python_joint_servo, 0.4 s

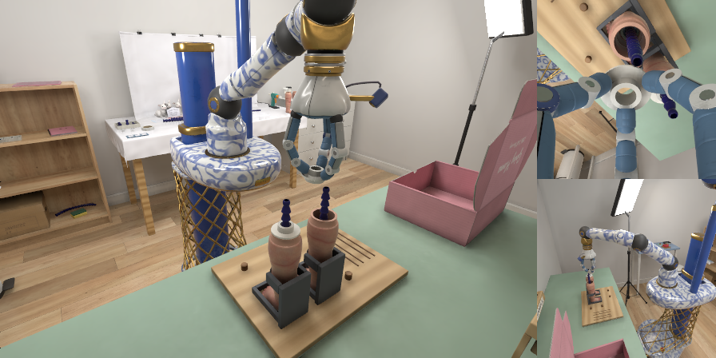R joints -20 53 -70 63 49 91 29, 607 -108 288, 1 0 -100, 40 -92 1, 28, tips 0 -23 147, 21 11 148, -16 9 145. Torso joints 532. Base. Camera 930 -439 468, -74 53 -41, 58 82 0
arm.servo_j([-0.355, 0.923, -1.224, 1.104, 0.851, 1.594, 0.514])
arm.gripper.move(0.028)
arm.move_thumb(0.000, -0.023, 0.147)
arm.move_index(0.021, 0.011, 0.148)
arm.move_middle(-0.016, 0.009, 0.145)
torso.move(0.532)
base.move(0.000, 0.000, 0.000)

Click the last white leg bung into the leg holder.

arm.servo_j([-0.337, 0.911, -1.196, 1.113, 0.897, 1.563, 0.506])
arm.gripper.move(0.013)
arm.move_thumb(0.000, -0.012, 0.142)
arm.move_index(0.004, 0.002, 0.140)
arm.move_middle(-0.005, 0.003, 0.140)
